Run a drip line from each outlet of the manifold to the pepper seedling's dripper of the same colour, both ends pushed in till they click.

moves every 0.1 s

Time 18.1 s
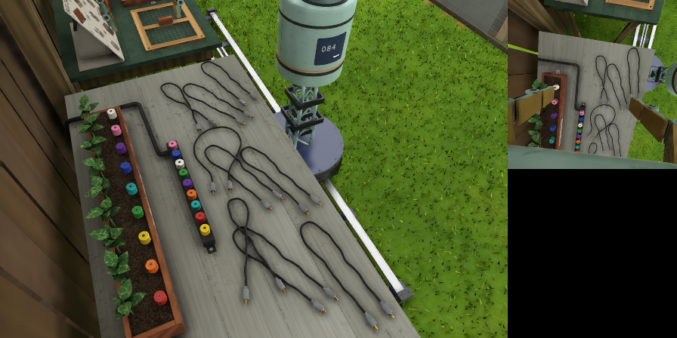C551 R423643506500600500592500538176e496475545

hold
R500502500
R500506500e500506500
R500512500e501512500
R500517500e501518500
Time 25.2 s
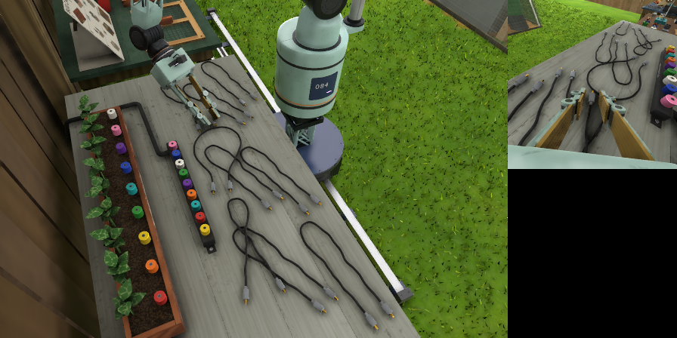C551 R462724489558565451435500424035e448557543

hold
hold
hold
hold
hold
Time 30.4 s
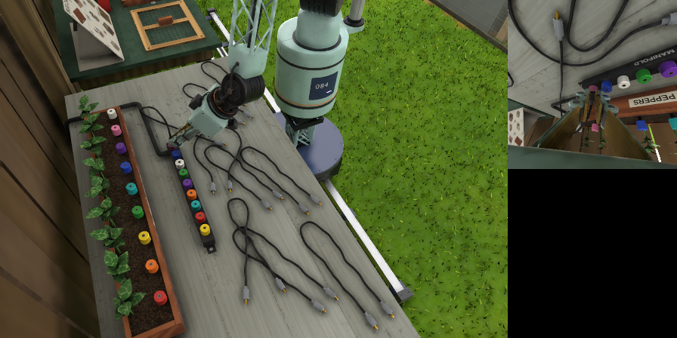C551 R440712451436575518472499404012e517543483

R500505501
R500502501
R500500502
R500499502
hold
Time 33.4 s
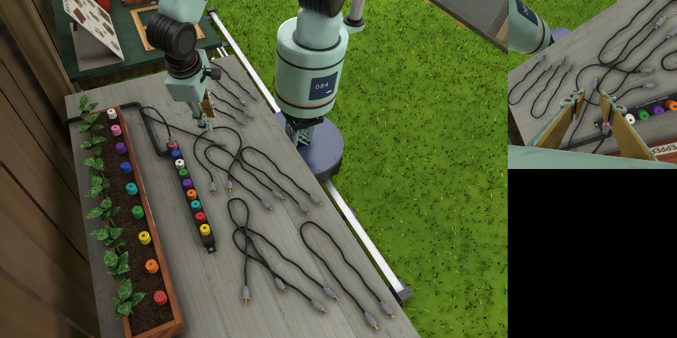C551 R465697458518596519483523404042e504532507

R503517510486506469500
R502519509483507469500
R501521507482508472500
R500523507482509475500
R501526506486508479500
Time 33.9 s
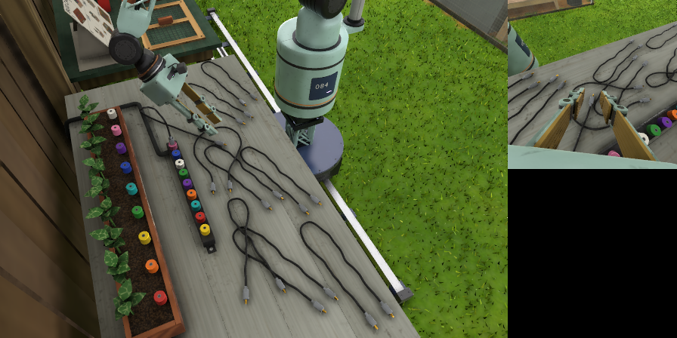C551 R467707463564576488479503402042e472549515

R502530504492506485500
R504527501497503491500
R503517500
R501509500
hold
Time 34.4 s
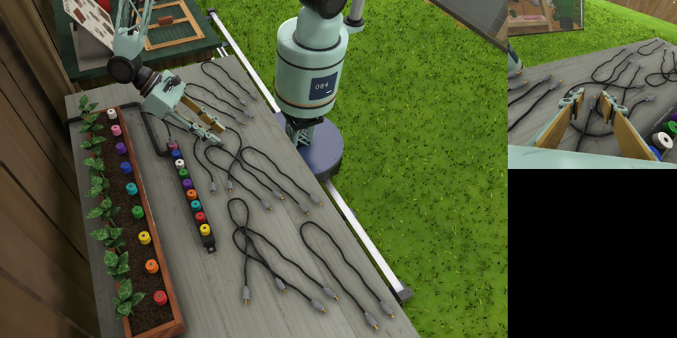C551 R468718464574564479474499404042e458563514

hold
hold
hold
hold
R495502499501505499493
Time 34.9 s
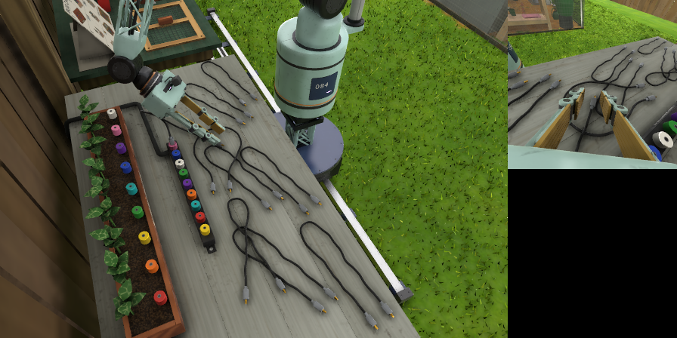C551 R468719464573565479473499404042e458562514

R492503498501510498500
R494506499500509498500
R500509499500506500500
R502511499
R502509500
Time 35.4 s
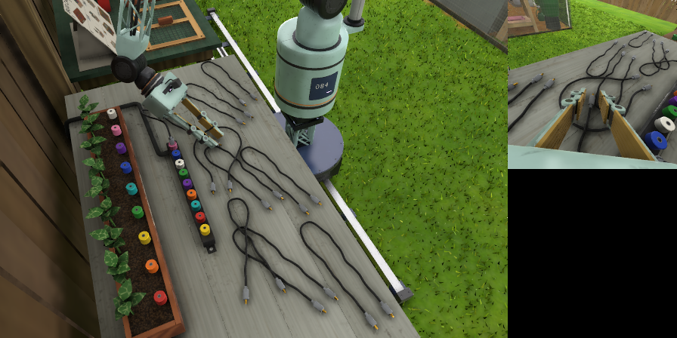C551 R467723463571564471462500408035e455564517

R501506500
hold
hold
R500500500500500499465
hold
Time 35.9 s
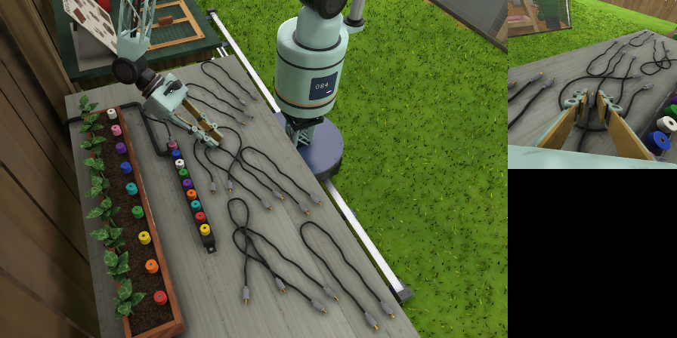C551 R467724463571564471462501408019e454565516

hold
hold
hold
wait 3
R500500500500500500513
hold
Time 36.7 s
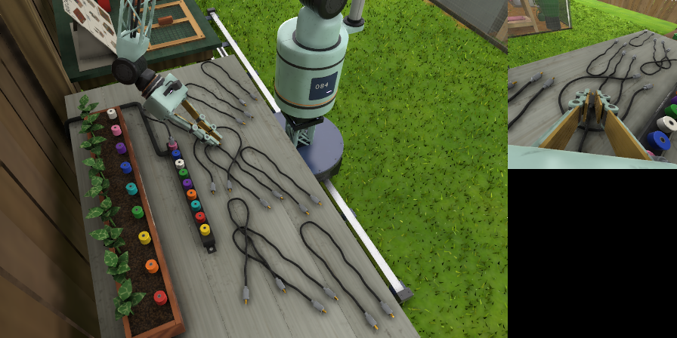C551 R467724463571564471462501408013e454565516

hold
hold
hold
hold
R499500501500500501500
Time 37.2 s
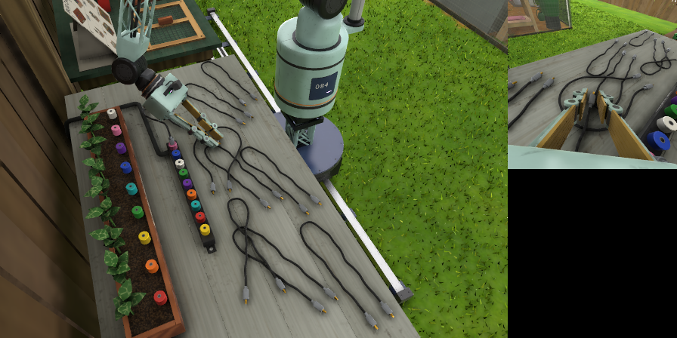C551 R467724463571564471462501408027e454565516

R495499502501500503500
R494499502501500503500
hold
R500501500
R501501500501500500473
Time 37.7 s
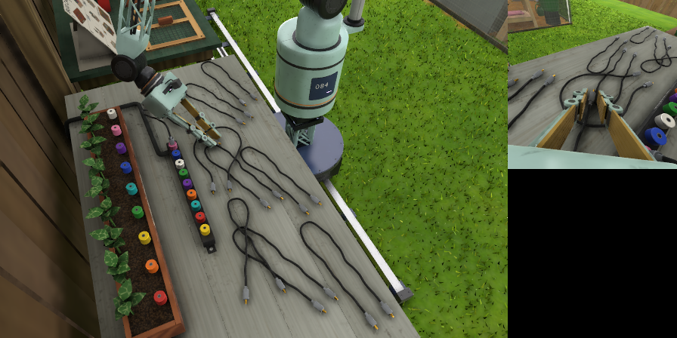C551 R465724464569567472462500408027e455563517

hold
R500500500500500500500
hold
hold
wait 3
R499487500499500501500
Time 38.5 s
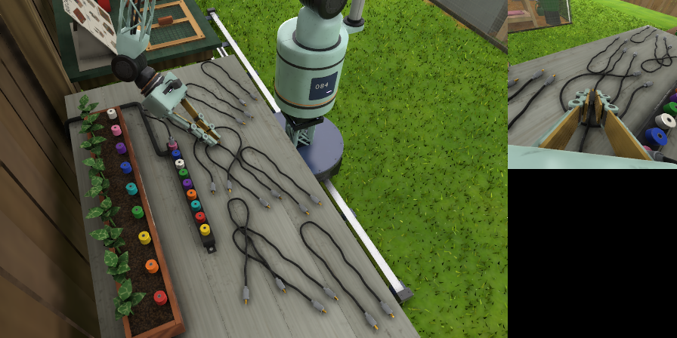C551 R465724464569567472462501408013e456563517

R497473499499500504500
R492461499501497510500
R488457496504493516500
R487460495508489520500
R487467493511488523500
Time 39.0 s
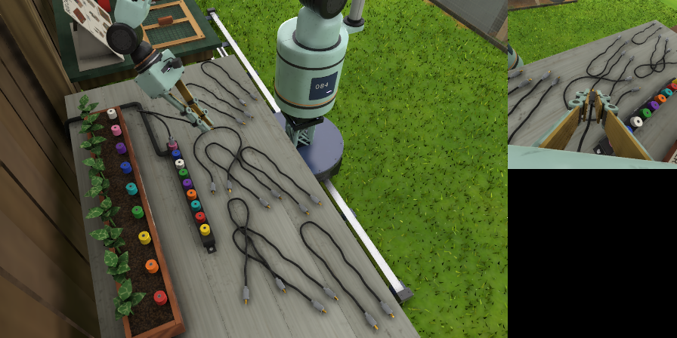C551 R460704463555581480470497405013e475543521

R487472493513488525500
R486474493512489526500
R484476493511490527500
R482477493510490528500
R480478494508490528500
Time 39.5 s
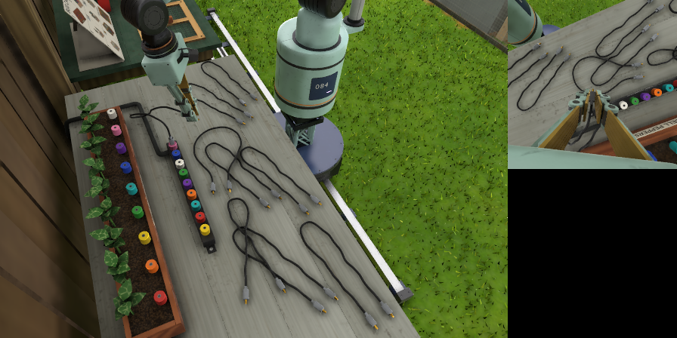C551 R452690459513599507488508401013e502528517

R478480494506491528500
R476482495505492527500
R474484495504493525500
R473488496502493524500
R472490497501492522500
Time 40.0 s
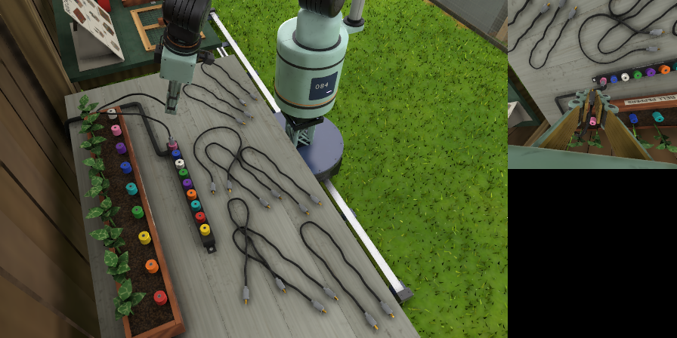C551 R439681457467594514497513401013e517522516

R471491497500492520500
R471493498499493518500
R471496498498493517500
R470498499497493516500
R470500499497493514500
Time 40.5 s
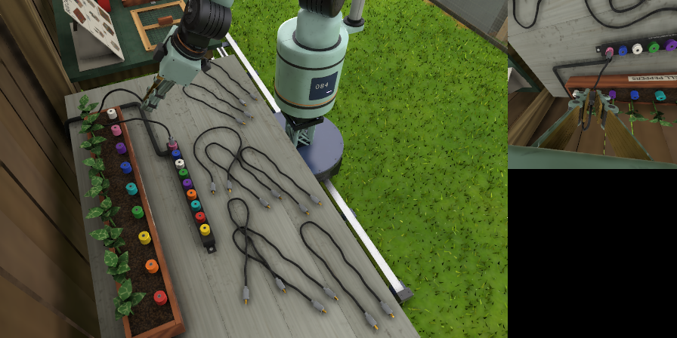C551 R423678457439579506506512401013e519522515

R471501499497493512500
R473502500496493510500
R473505501495493509500
R475507501495493508500
R477508500495493507500
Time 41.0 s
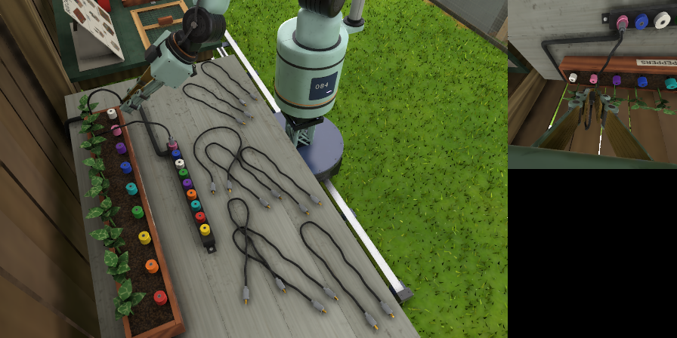C551 R408680457427567492517507402013e511524515

R479509501494493506500
R481512501494493504500
R484516501496495502500
R486518500497497501500
R491515499499499500500
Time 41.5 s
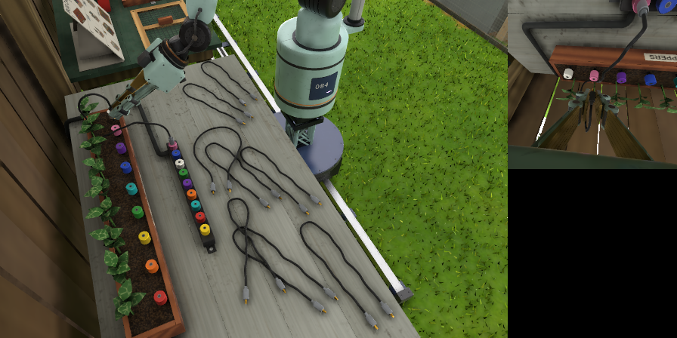C551 R398686458424562479526500403013e501530515

R496511500
hold
hold
hold
hold
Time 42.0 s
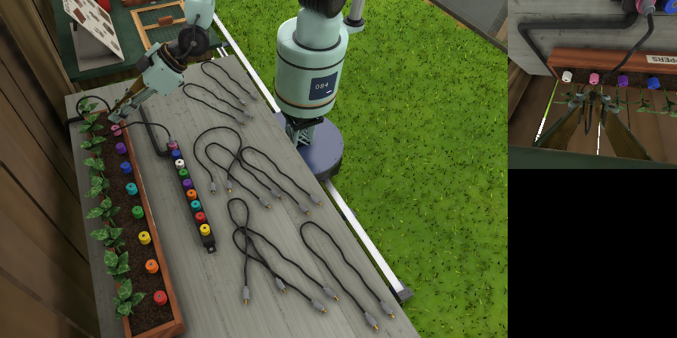C551 R397689458424562479526500404013e499531513

R499506500
R499511500
R499512500
R500509500
R500507500
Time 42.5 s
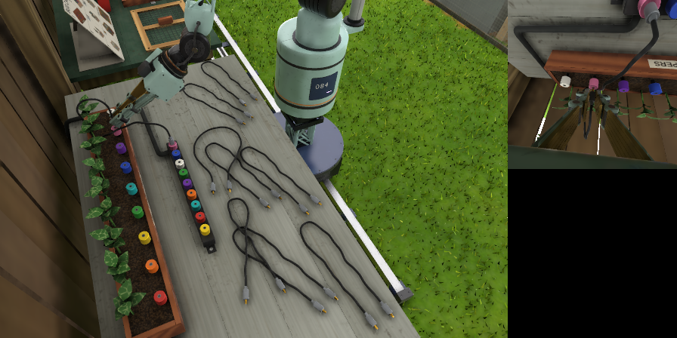C551 R397694458424562479526500404013e496534511

R500508500
R501508500
R501510500
R500513500
R500516500
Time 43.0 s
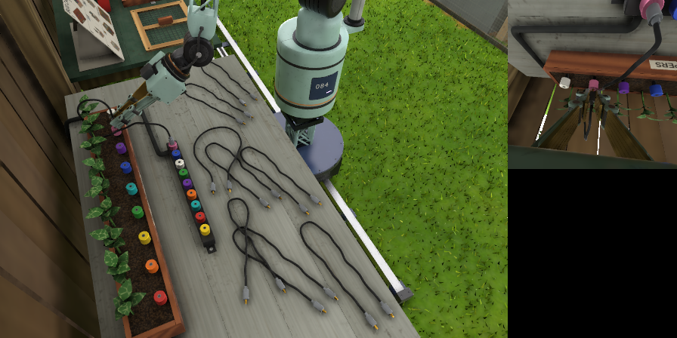C551 R397695458422559479526500403013e494536508

hold
hold
R500512501
R499509500
R500507500
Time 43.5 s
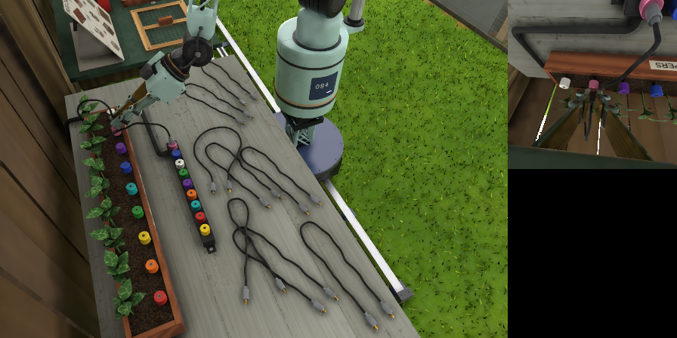C551 R397695458423561480526500403013e495536509

R500506500
hold
hold
hold
R500502501
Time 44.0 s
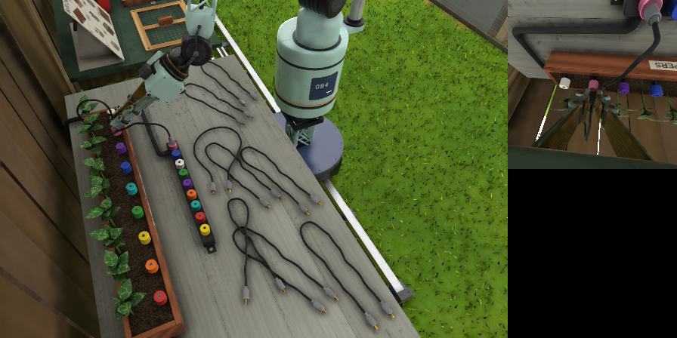C551 R397695458423561480526500403013e495536509

R500499500
R498498500
R497499498
R497502498
R499504499
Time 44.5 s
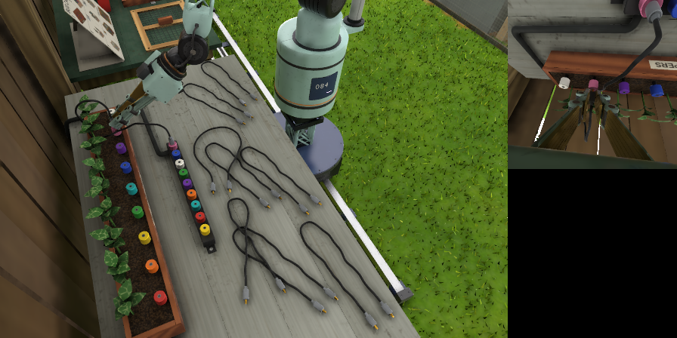C551 R396695457424562480526500403013e495535510

R499505500
R499505500
hold
hold
R499505500
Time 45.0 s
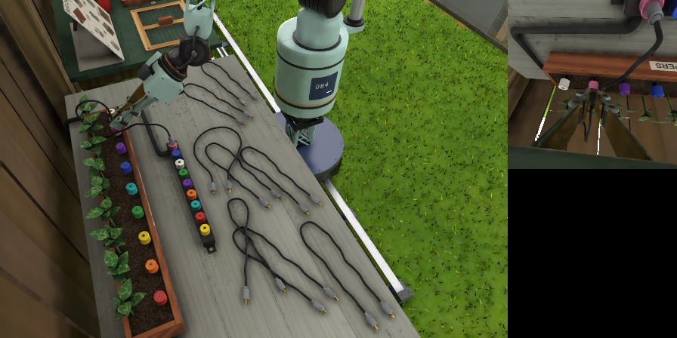C551 R396696457424562479526500403013e494536509

R499508500
R499511500
R498514500
hold
hold
R498511500
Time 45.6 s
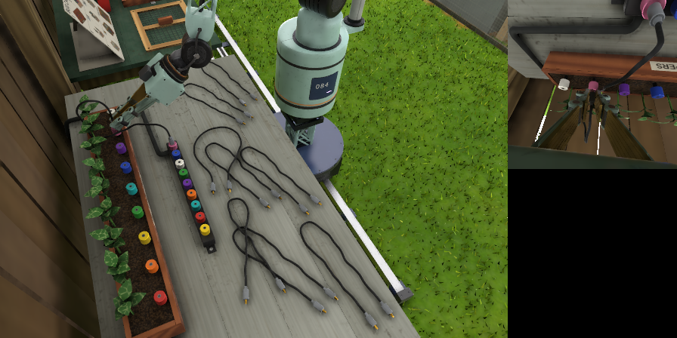C551 R397697457423560479526500404013e493537508

R498507500
R498506500
R498504500
hold
hold
hold
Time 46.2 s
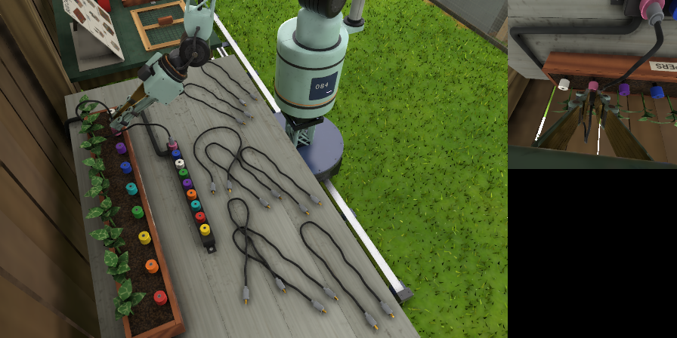C551 R396697457424562479526500403013e494537509

R498506500501500496500
R498507500502500492500
R499508501503500491500
R500510501501498493500
R501512501500498497500
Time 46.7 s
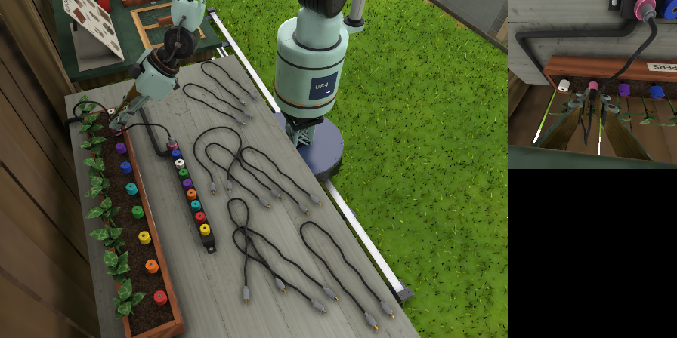C551 R396696457432570481526500403013e494534513

R501515501
hold
hold
hold
hold
